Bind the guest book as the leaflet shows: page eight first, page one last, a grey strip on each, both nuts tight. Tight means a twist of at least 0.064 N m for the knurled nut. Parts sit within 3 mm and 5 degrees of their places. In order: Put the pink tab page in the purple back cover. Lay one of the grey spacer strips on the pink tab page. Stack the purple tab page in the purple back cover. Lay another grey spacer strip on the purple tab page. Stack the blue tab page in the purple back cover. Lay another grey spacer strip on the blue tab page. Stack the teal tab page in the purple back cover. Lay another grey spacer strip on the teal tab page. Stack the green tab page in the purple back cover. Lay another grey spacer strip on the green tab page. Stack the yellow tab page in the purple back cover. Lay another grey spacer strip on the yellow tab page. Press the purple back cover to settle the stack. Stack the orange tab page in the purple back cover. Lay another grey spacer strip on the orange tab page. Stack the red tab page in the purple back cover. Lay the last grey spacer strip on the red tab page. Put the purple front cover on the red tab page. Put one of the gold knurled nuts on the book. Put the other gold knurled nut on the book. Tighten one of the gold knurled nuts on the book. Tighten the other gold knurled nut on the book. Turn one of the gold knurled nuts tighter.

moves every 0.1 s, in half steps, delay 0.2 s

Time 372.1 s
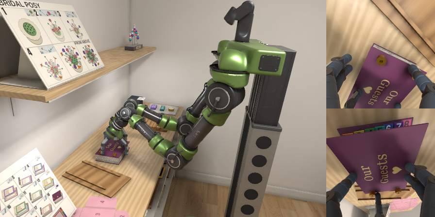C521 R438673556495591459597496477092t500445645i512555647m488553647e540647572 L442673532500600500401500483111t500564645i512436647m488437647e525646487

L480500517
Rt500501500i500498500m500499500 L484500523t500501500
Rt500504500i500496500m500497500 L493500528
Rt500505500i500495500 L501498530
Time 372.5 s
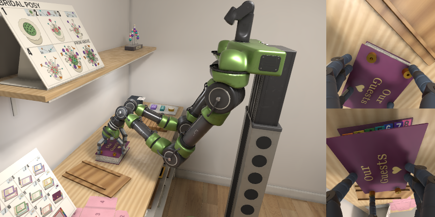C521 R438673556494591459597496477092t500445646i512555647m488554647e541647572 L437673532500600500402500482112t500565645i512436647m488437647e522644489

Rt500504500i500495501 L511498528
Rt500502500i500496501m500500499 L520498523t500497501
Rt500501500m500501500 L528500516
Ri500497501m500502500 L533500510t500496501
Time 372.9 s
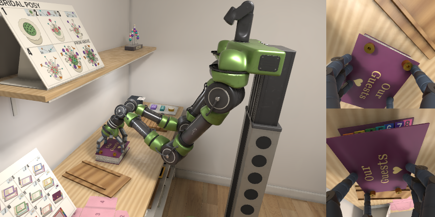C521 R438673556494591459597496477090t500446645i512556646m488551647e541647572 L436673537500600500401500483114t500567645i512436647m488437647e520643491

L536500500
Rt500500501 L536500486t500495502
Rm500501500 L528500471t500497501
L514500458t500499500
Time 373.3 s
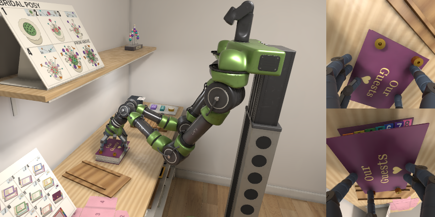C521 R438673556494591459597496477091t500446645i512556646m488553647e541647572 L441673539500600500401500484112t500565645i512436647m488437647e523644491

L496500458t500502499
Ri500499500 L480500468
L472500484
L470498496
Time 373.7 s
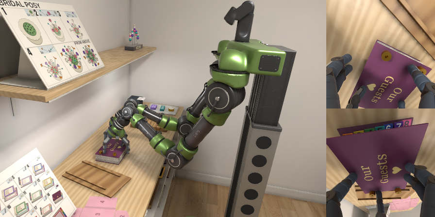C521 R438673556494591459597496477092t500445646i512555646m488553647e541647572 L444673534500600500401500484109t500563646i512436647m488437647e526647488

L473498505
L474500512
L478500518
L484498523t500503500
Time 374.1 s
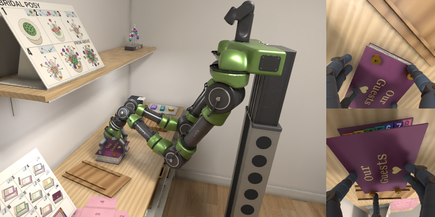C521 R438673556494591459597496477092t500445646i512555646m488553647e541647572 L440673532500600500401500483109t500563646i512436647m488437647e524645488

L491498522t500502500
hold
Lt500498500
hold
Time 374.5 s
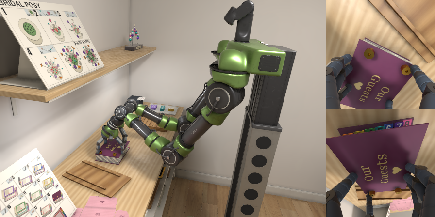C521 R438673556494591459597496477092t500445646i512555646m488553647e541647572 L436673534500600500402500483114t500568645i512436647m488437647e521643490

Lt500497501
Lt500496501
L504500506
L506500514t500496501
L513500520t500495501
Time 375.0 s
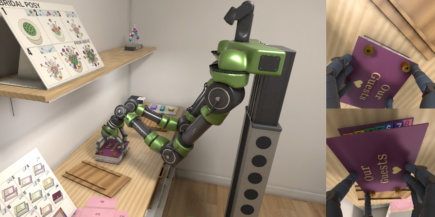C521 R438673556494591459597496477092t500445646i512555646m488553647e541647572 L436673535500600500401500483113t500567645i512436647m488437647e521643490

L519500521
L528500516
L535500511t500494501
L536500500t500494501
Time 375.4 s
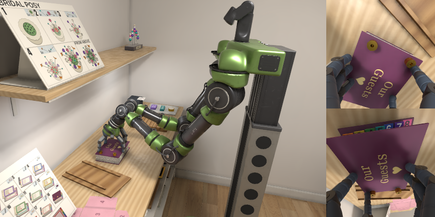C521 R438673556494591459597496477092t500445646i512555646m488553647e541647572 L438673538500600500401500484113t500567645i512436647m488437647e521643491

L536500486
L527498473t500500501
L513500460t500503500
L496500458
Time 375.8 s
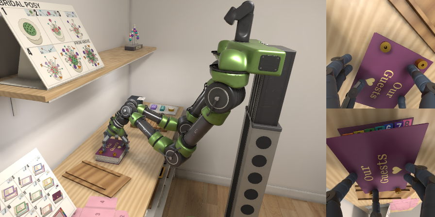C521 R438673556494591459597496477092t500445646i512555646m488553647e541647572 L444673538500600500401500484107t500561646i512436647m488437647e524645490

L481500466
L471498481
L469498496
L472498506
